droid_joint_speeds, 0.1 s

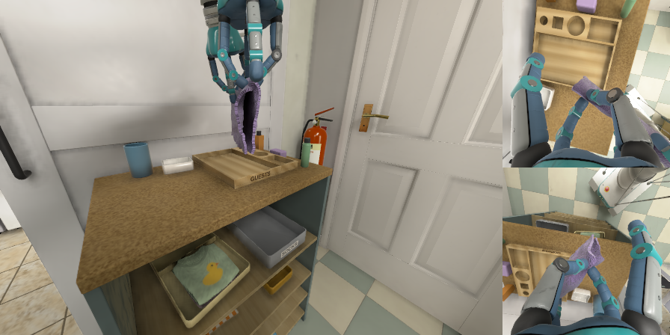R joints 117 29 -87 77 -61 88 157, 452 -7 243, 0 -2 -100, -5 100 -2, 3, tips 0 -5 121, 76 0 122, 0 11 121, -83 0 119. L joints 104 20 -69 42 -91 83 -43, 639 36 247, 32 -14 -94, 2 -99 15, 1, tips 0 9 121, 75 0 122, 0 -5 120, -75 0 122. Torso joints 435. Base. Head -1 20. Camera 169 -2 209, 94 -2 -34, -2 -100 0

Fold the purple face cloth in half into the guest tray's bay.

[-0.02, 0.04, 0.00, 0.03, -0.01, -0.01, -0.02, 1.00, 0.000, 0.000, 0.000, 0.000, 0.000, 0.000, 0.000, 0.000, 0.000, 0.000, 0.000, 0.000, 0.01, -0.04, 0.00, -0.06, 0.00, 0.00, -0.02, 1.00, 0.000, 0.000, 0.000, 0.000, 0.000, 0.000, 0.000, 0.000, 0.000, 0.000, 0.000, 0.000, 0.000, 0.000, 0.034, -0.68, 0.00, 0.00]
